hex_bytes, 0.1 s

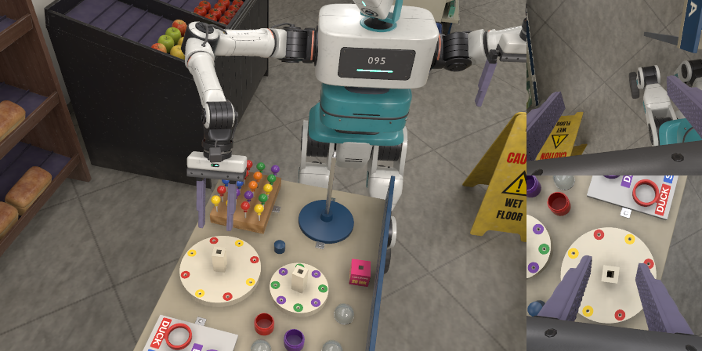R -114 865 759, -6 91 -40, -99 0 13, 56. L 595 674 982, 0 100 0, -100 0 9, 128. Base. Camera 1027, 0 68 73, 100 0 0

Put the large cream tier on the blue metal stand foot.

78E8049078217F97F090A800800800800800800000800800800
